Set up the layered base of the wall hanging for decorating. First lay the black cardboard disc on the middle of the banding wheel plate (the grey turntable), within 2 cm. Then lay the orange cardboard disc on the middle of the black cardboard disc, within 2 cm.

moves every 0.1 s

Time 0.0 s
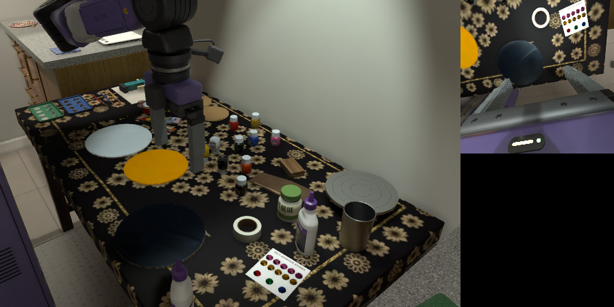C532 R480597399500600500564500423110e419548455

R500499501
hold
R499500500e500498501
R499500500e500495502
Re499493502
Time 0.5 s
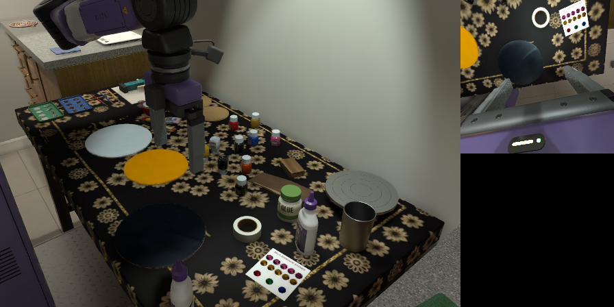C532 R480598398500600500564500423110e420547455

Re499493502
Re500493503
Re500492503
R500499501e500492502
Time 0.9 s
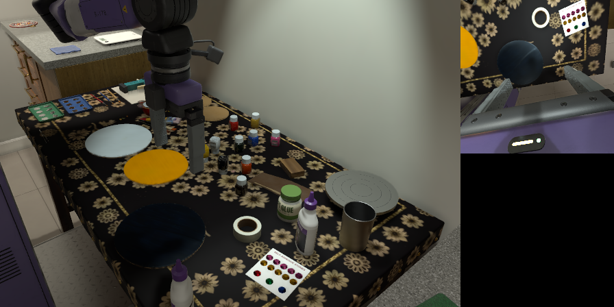C532 R480598398500600500564500423110e420544456

R500498501e500494502
Re501496501
hold
hold
hold
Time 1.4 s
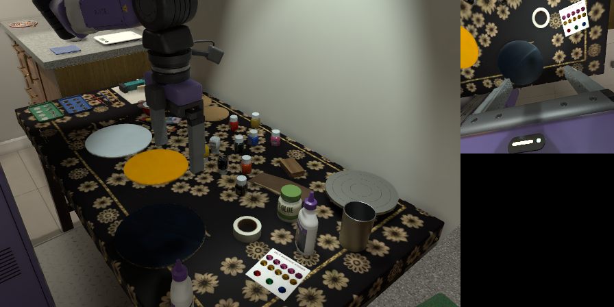C532 R480598399500600500564500423110e420542457

hold
hold
R497502502499505498497
R494505503498510497490
R492509503498516495500
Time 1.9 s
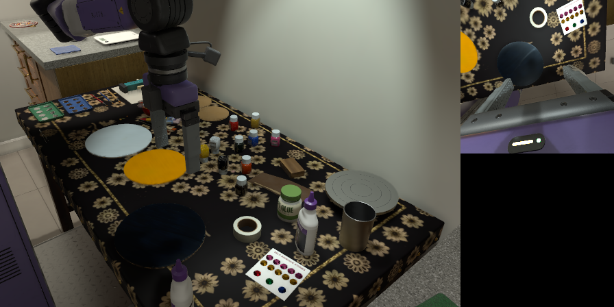C532 R479599399502600499558498418100e417544458

R490512504498521494492
R487515505497524493500
R486516505496526492492e476527522
R485516505496527491500e477528525
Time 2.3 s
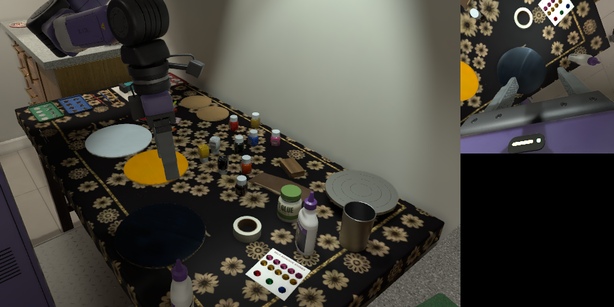C532 R474605401511599491525489404084e408555466

R486516505496527491492e485534528
R487515504497526492500e502549534
R487515504497525492494e517556537
R488516505498526492500e521550537
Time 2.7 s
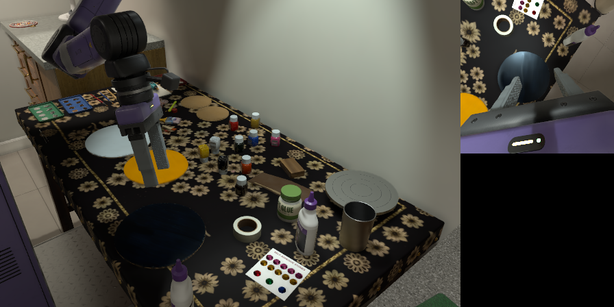C532 R468613402519596480483483403070e408575481

R490515506499527492497e521540533
R497513506501526492500e519530526
R505511507503525491500e524524521
R513509508506525489500e532521517
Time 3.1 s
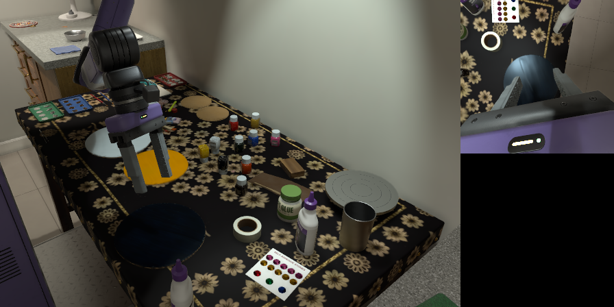C532 R467619405522594473445490417067e417589493

R518509509508525488500e529517513
R520508510509524488500
R521506509509524487500
R523506509509524487500
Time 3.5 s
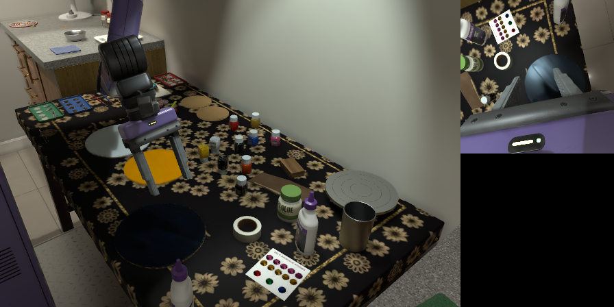C532 R475622409531592476418512444067e427595498

R523507509509524487500
R522506509509524487500
R521506509509524487500
R521507509509524487500
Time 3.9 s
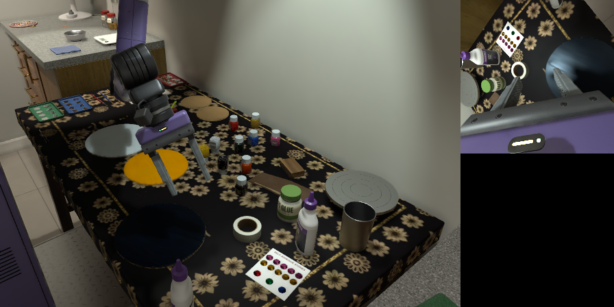C532 R485626413540589475409535480067e434599504

R522506508509524487500
R522506508509524487500
R521506508509524487500
R519508507508522488500
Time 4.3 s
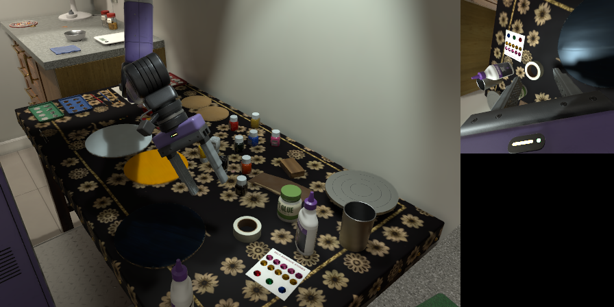C532 R495629416547584471417553519067e439603511

R517512506507519489500
R513517505505515491500
R509523504504511494500
R505526502502506497500
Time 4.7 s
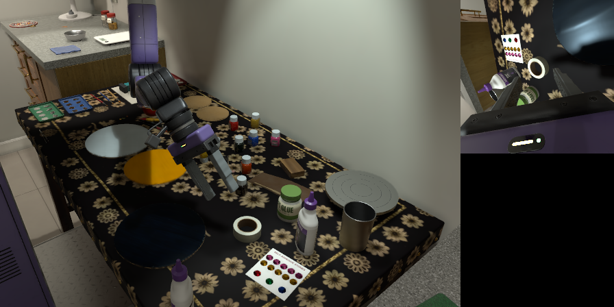C532 R501637418551580467432560542067e442606519

R502527501500503499500
R500523501500501500500
R500517501
R500509500
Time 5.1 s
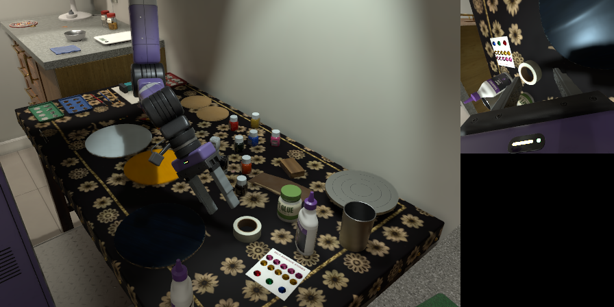C532 R501647418550580466434561544067e443606522

hold
R499499500
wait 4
R500498500
hold
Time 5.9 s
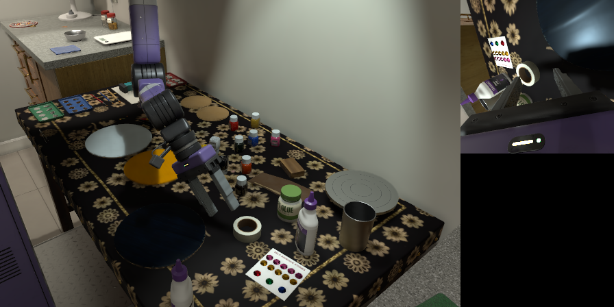C532 R501648419550580466434561544067e443606522

hold
hold
R499505501
R499512503
R499514503
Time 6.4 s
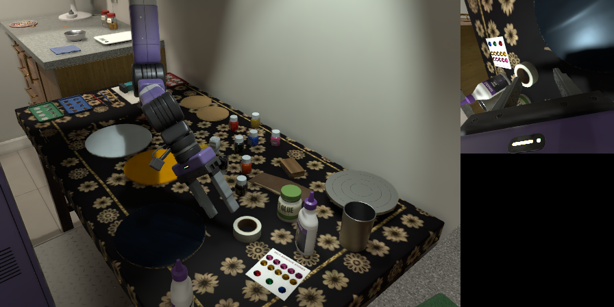C532 R501651419550580466434560544067e443607523

R499512501
R499505499
R500503499
R497502498
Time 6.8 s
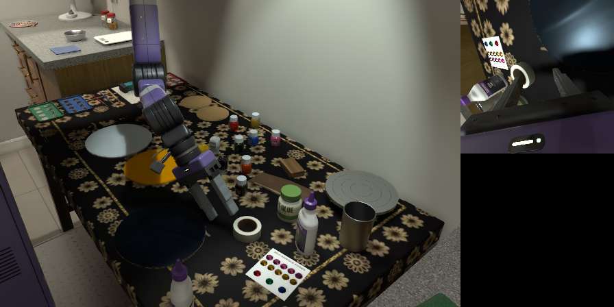C532 R501652419550580467434560544066e443607523

R494501497
R486501495
R478501492
R471502489
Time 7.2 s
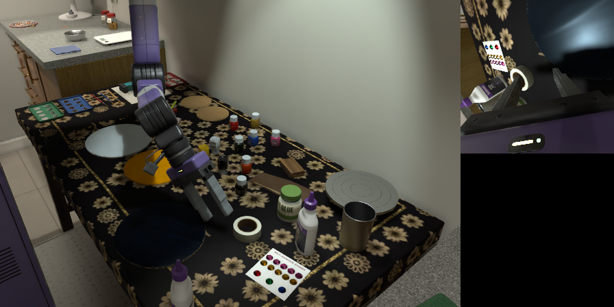C532 R497652418551579467434561545065e442607523

R465501487
R462502486
R463501487
R470502491
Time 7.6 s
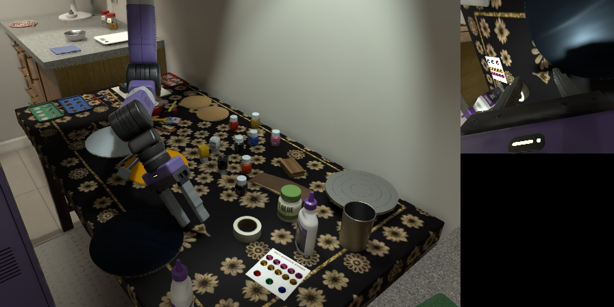C532 R483652413551579467434561545066e439606520

R478502493
R487502496
hold
hold
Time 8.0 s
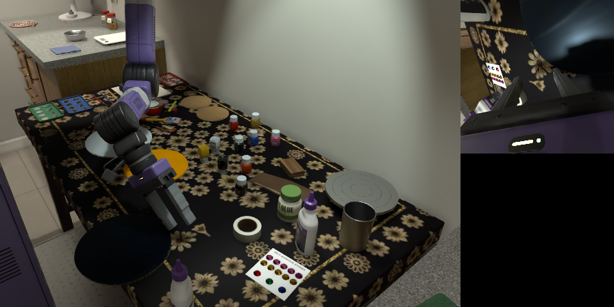C532 R477652411551579466434561544066e438605519

hold
R498493501
R496484501
R492475501498500499500
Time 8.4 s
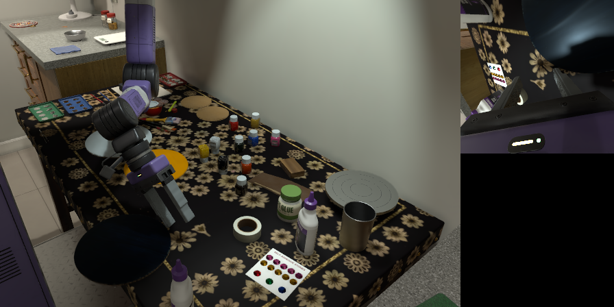C532 R476649411550580466434561544067e438605519

R486473501497501498495
R474481501494502497500
R463491500490503495491
R455498500488504494500e502504522
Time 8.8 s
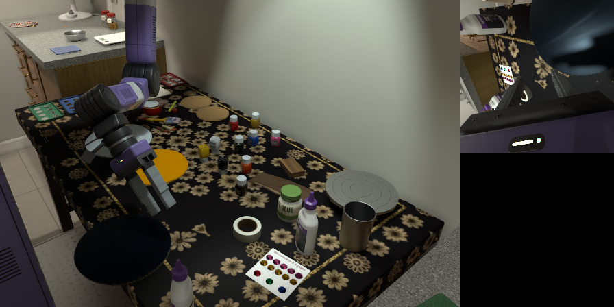C532 R465641412553573457438568540058e437607524

R452501501487504494496e502503520
R451502501487504494500e499503516
R449501500487504494495
R451501500487504494500
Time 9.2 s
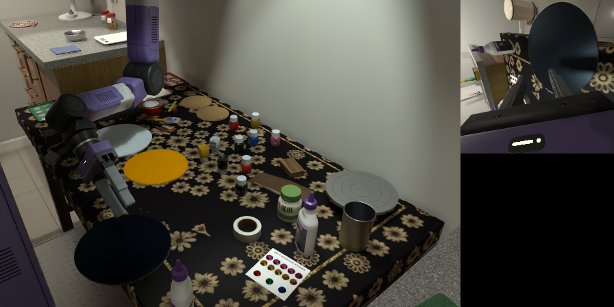C532 R443642412556558441447580529049e437608531

R451502501487505494497
R452503501487505494500
R455504500488504494500e494498491
R466511500491503496500e495497487
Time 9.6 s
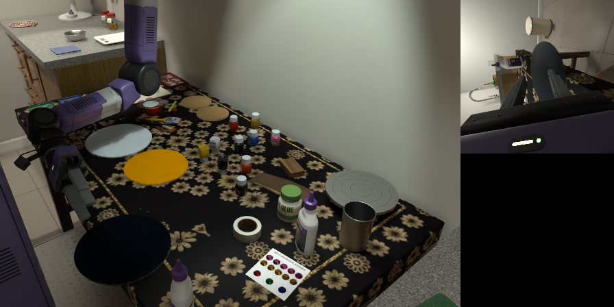C532 R422643412556540428457589516046e434608530

R480519499494502497500
R490527499
R498530499500500500497
R501526499500500501497
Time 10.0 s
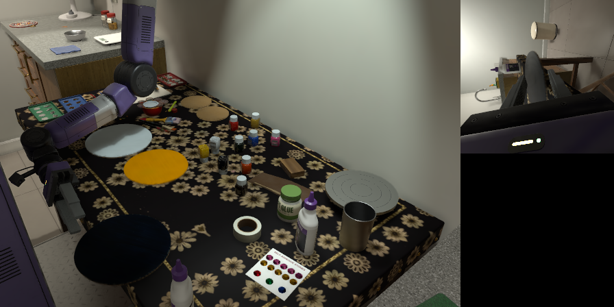C532 R417654412557534425460591511045e432606525

R501519499
R500510500
R500503500
hold
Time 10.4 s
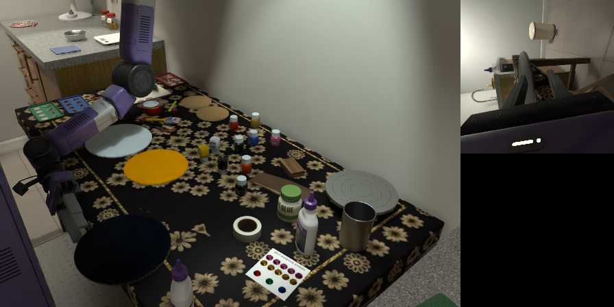C532 R417660412556534425459591511043e431606523

hold
hold
hold
R504499495
R508499490501500500495
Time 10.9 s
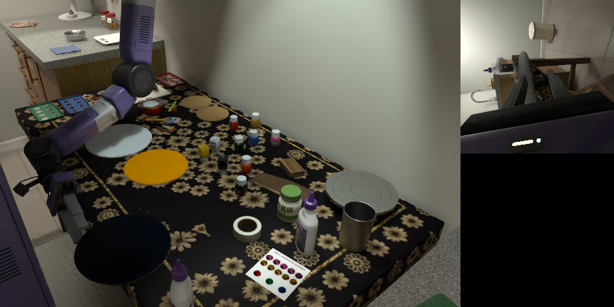C532 R418660410556535425459591511043e432606523

R511498487
R512499486500500500493
R511499486
R509499489500500500464
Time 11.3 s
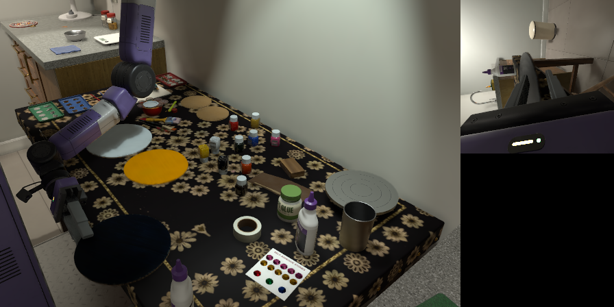C532 R423659404556535425459591511027e432605520

R505498494
hold
R501500500
R501498500
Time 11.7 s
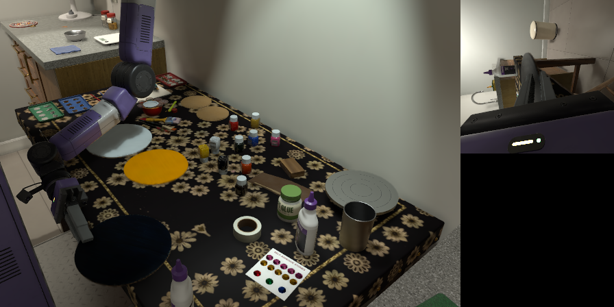C532 R424659403556534425460591511014e432605519

R501495500
R501492500
R502486499
R503479499
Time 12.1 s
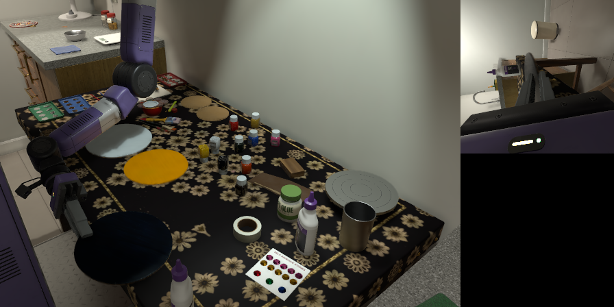C532 R424654403556534425460591511011e433605520

R504471499
R505464499
R506460498
R506460498
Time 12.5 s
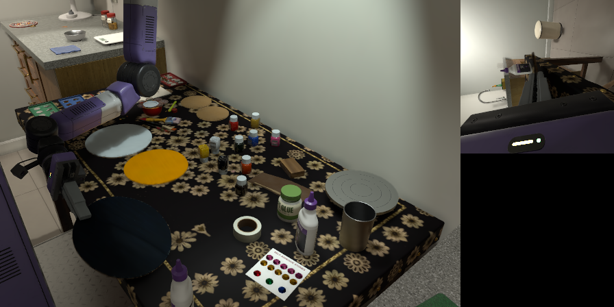C532 R427638403556535425460591512004e435606524

R505466499
R503474499
R502486499
hold
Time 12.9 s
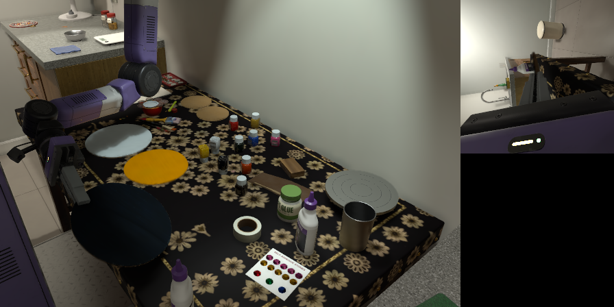C532 R428629402556535425459590512003e436607525

hold
hold
R507496505500499500500
R517493510500496500500
R526491516500494500500
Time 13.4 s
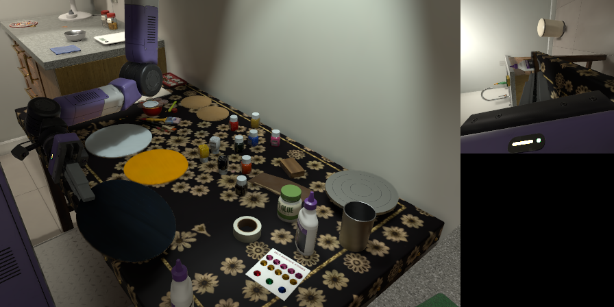C532 R432628404558535426458590511003e436607527

R533488520500492500500
R540486524500490501500
R543484526500489501500
R544483527500489501500
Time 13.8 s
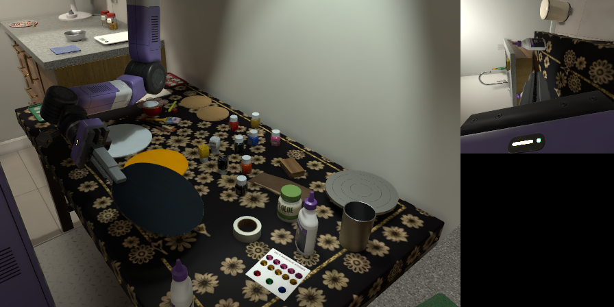C532 R448623414566537435456589505003e438608535

R544484527500489501500
R544484527500489500500
R543484527500489500500
R544485526500489501500
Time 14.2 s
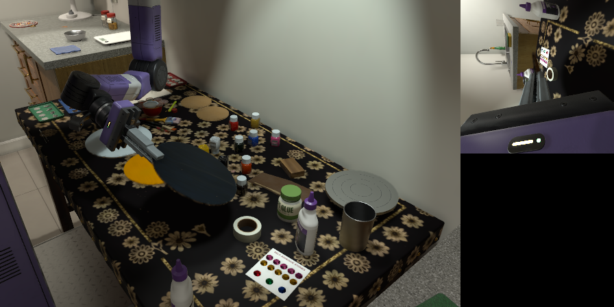C532 R468616426575538446454589498003e439609543

R544486525500490501500e504501509
R545489521500493499500e505501510
R546493515500496498500
R549498510500498497500
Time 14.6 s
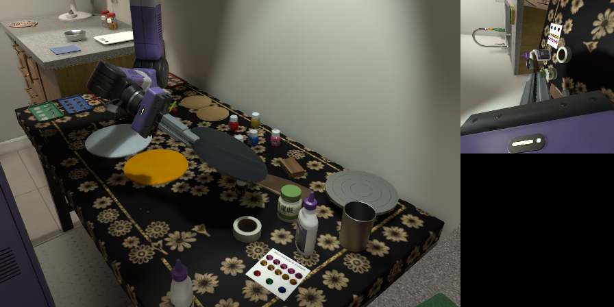C532 R488612435581538455454589493003e440609547

R549502505500501497500
R550505503500503496500
R550505502500504496500
R550505501501505496500
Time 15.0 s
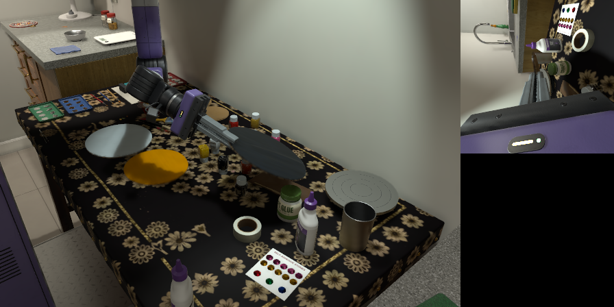C532 R510613437581534453459591495003e441609551

R550505500501505496500
R550505500500504496500
R550506501500504496500
R550505501500505496500
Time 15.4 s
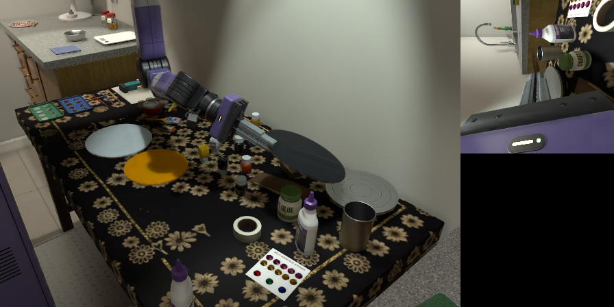C532 R533616437580530448464593498003e442609549

R550505500500505496500
R550506500500504496500
R548507500500504496500
R542510500500504497500
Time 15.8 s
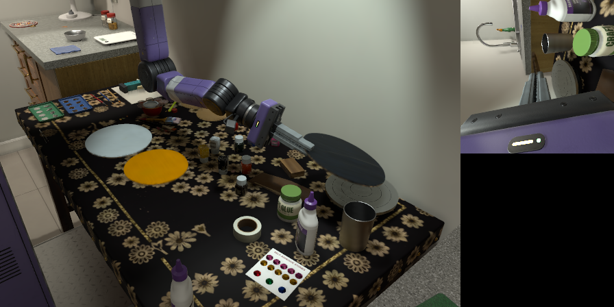C532 R555619438578525443470595500003e447609542

R534513500500503497500
R524516500
R515518499500501499500
R508516499
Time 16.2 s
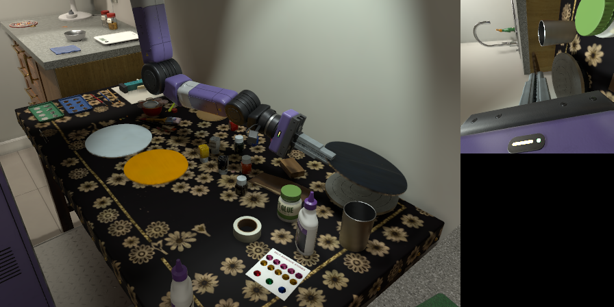C532 R567626438577523440472596501003e451608536

R503513500
R500507499
hold
hold
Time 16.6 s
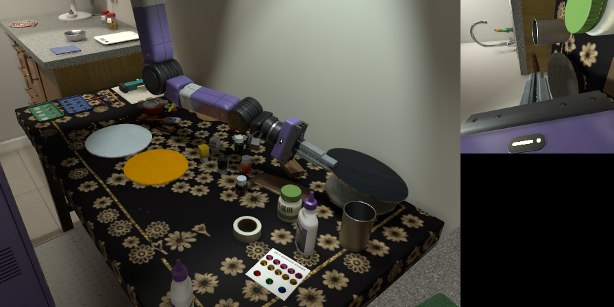C532 R568630438577523440472596501003e452608535

hold
R499502500
R499505499
R499507499
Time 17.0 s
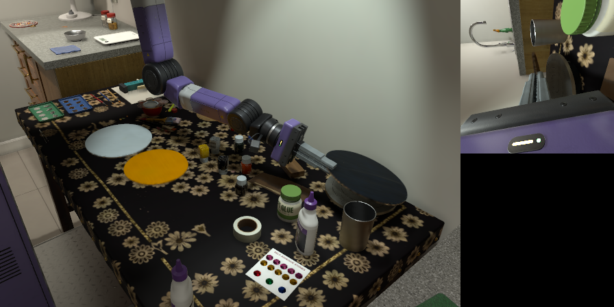C532 R567632437577523440472596501003e452608535

R499507499
R499508499
R500506499500500500515
R500503499
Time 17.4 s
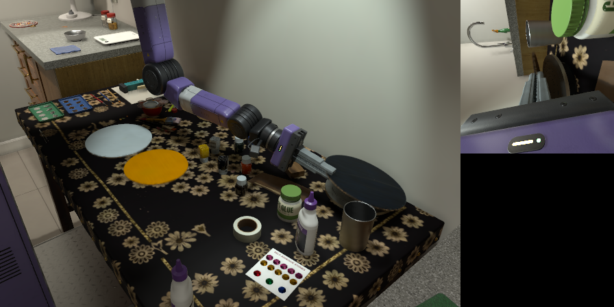C532 R567635437577523440472596501003e452608534

hold
hold
R500499501501500500503
R500501501504500503500
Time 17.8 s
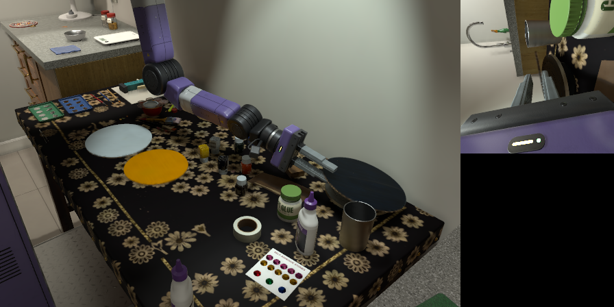C532 R567636437577524440472596503022e452608534

R500502500507500505506
R499504498510501508500
R499505498512502510507
R499505498513502511500e507496484
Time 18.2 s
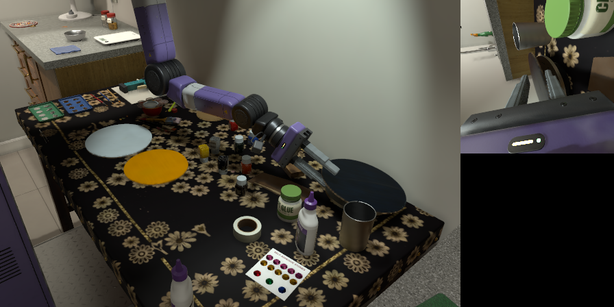C532 R567638436571543444460590518035e454607531

R499506500514502511506
R497506499514502511500
R499505501514502511503
R497504501512502509500
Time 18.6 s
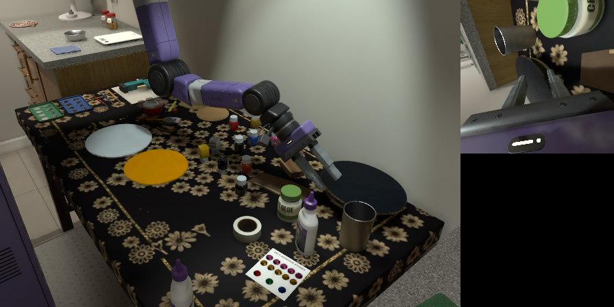C532 R567641436561564453448577537044e459605523

R495504503509501507500
R492505506505500504500
R490503507502500502500
R488499509
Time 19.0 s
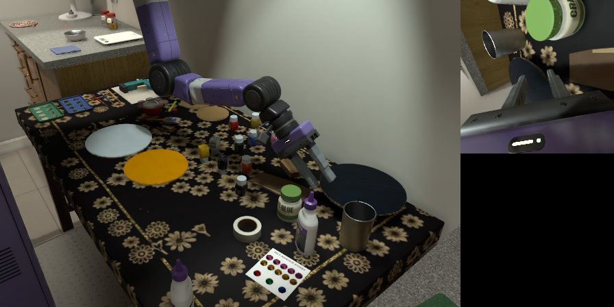C532 R563643439557570457444571542044e460604522

R488495509
R490492507
R492491505
R495493503
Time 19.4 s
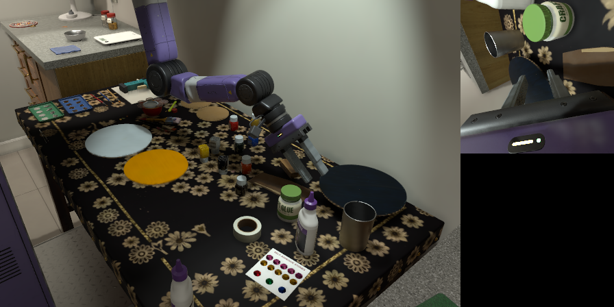C532 R559640442557570457444571542044e457606526

hold
hold
hold
R498491502
R495482504500500500497
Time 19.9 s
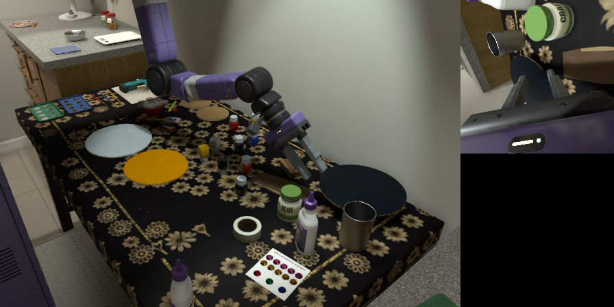C532 R558637442557570457444571542044e457606526

R490476507
R485475511
R477479517501501500494
R471485522502502500482
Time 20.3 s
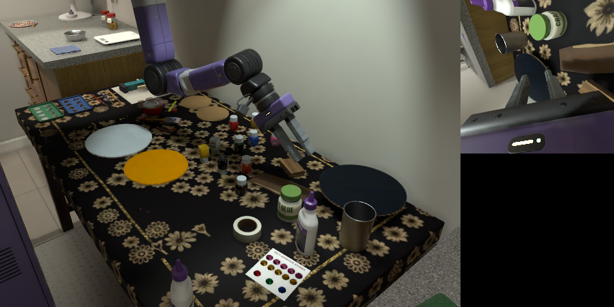C532 R550628448557571458444571543026e454607531

R464493527502502500500
R460500531502502501489
R458503533502502501500
R457504533502502501495e477499549
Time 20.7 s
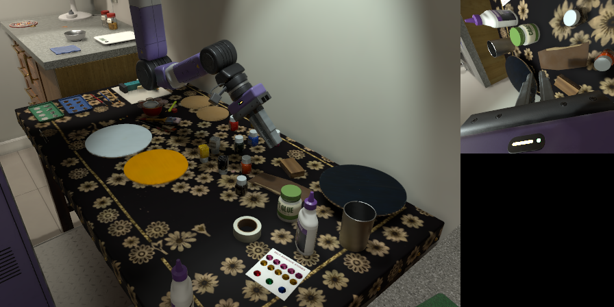C532 R532628462555572458445569547003e444609548

R457505533502502501500
R457506532502502501495
R456506531502500502500
R456506531502499502500
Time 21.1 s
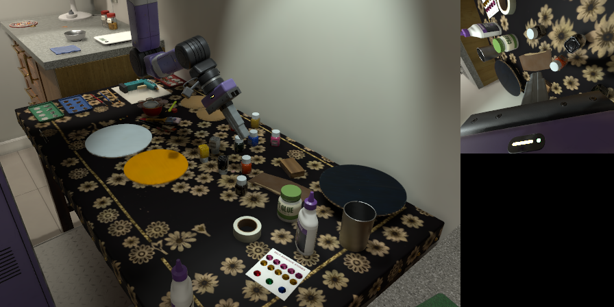C532 R513630476553574459444567550000e434606569

R456506530502499503500e479483546
R455506530501499503500e480480544
R455505529501498503500e478477542
R455505529501498503500
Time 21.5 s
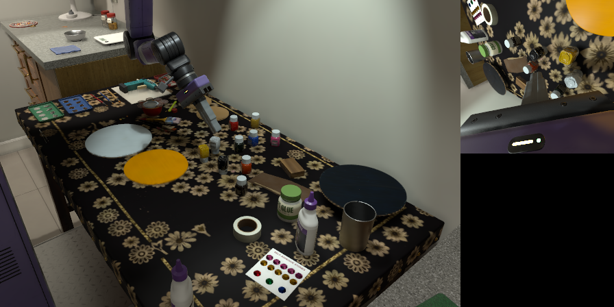C532 R493633489551577462441564549000e424597589

R455506529501498503500
R456507529501498504500
R460509525501498503500e479470530
R467514521501499502500e483473524
